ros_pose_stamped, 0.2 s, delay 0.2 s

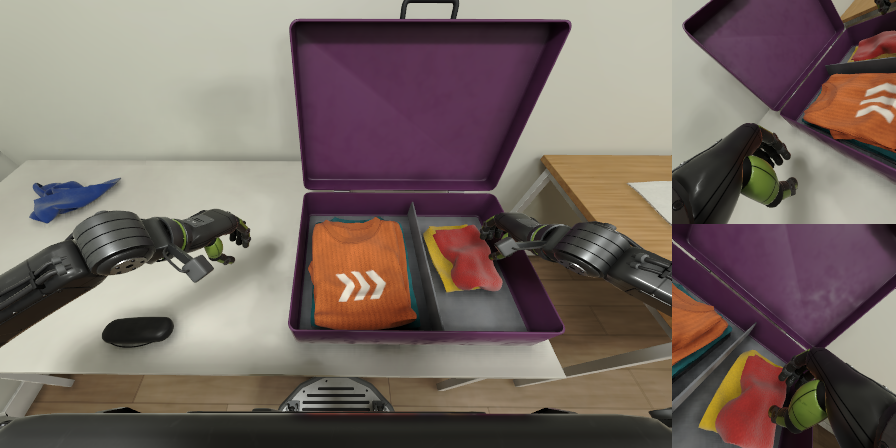R 425 -364 174, 12 -1 -99, 99 0 12, 37, tips 15 21 125, 21 73 126, 4 73 126, -13 74 122, -27 76 109. L 377 207 228, 8 -5 -100, -90 42 -10, 26, tips 15 -26 124, 21 -67 125, 4 -67 125, -12 -68 122, -27 -70 109. Base. Head 0 52. Camera 97 0 675, 62 0 -79, 0 -100 0
right_pose: {position: {x: 0.4249, y: -0.3637, z: 0.1743}, orientation: {x: 0.706, y: 0.706, z: 0.036, w: 0.046}}
right_gripper: {position: 0.0372}
right_thumb: {thumb_x: 0.0149, thumb_y: 0.0210, thumb_z: 0.1249}
right_index: {index_x: 0.0206, index_y: 0.0730, index_z: 0.1256}
right_middle: {middle_x: 0.0042, middle_y: 0.0734, middle_z: 0.1256}
right_ring: {ring_x: -0.0126, ring_y: 0.0738, ring_z: 0.1217}
right_little: {little_x: -0.0272, little_y: 0.0761, little_z: 0.1091}
left_pose: {position: {x: 0.3768, y: 0.2071, z: 0.2280}, orientation: {x: -0.536, y: 0.843, z: -0.043, w: 0.023}}
left_gripper: {position: 0.0258}
left_thumb: {thumb_x: 0.0150, thumb_y: -0.0264, thumb_z: 0.1243}
left_index: {index_x: 0.0209, index_y: -0.0675, index_z: 0.1252}
left_middle: {middle_x: 0.0039, middle_y: -0.0670, middle_z: 0.1251}
left_ring: {ring_x: -0.0123, ring_y: -0.0677, ring_z: 0.1216}
left_little: {little_x: -0.0274, little_y: -0.0696, little_z: 0.1089}
base: {forward: 0.0000, left: 0.0000, turn_left: 0.000}
head: {pan: 0.001, tilt: 0.906}

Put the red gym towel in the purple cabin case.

right_pose: {position: {x: 0.4237, y: -0.3615, z: 0.1725}, orientation: {x: 0.704, y: 0.708, z: 0.035, w: 0.045}}
right_gripper: {position: 0.0496}
right_thumb: {thumb_x: 0.0149, thumb_y: 0.0110, thumb_z: 0.1249}
right_index: {index_x: 0.0206, index_y: 0.0820, index_z: 0.1256}
right_middle: {middle_x: 0.0042, middle_y: 0.0824, middle_z: 0.1256}
right_ring: {ring_x: -0.0126, ring_y: 0.0828, ring_z: 0.1217}
right_little: {little_x: -0.0272, little_y: 0.0821, little_z: 0.1091}
left_pose: {position: {x: 0.3765, y: 0.2073, z: 0.2280}, orientation: {x: -0.536, y: 0.843, z: -0.043, w: 0.023}}
left_thumb: {thumb_x: 0.0149, thumb_y: -0.0261, thumb_z: 0.1246}
left_index: {index_x: 0.0210, index_y: -0.0672, index_z: 0.1251}
left_middle: {middle_x: 0.0038, middle_y: -0.0671, middle_z: 0.1251}
left_little: {little_x: -0.0276, little_y: -0.0691, little_z: 0.1092}
base: {forward: 0.0001, left: -0.0001, turn_left: 0.000}
head: {pan: -0.001, tilt: 0.907}
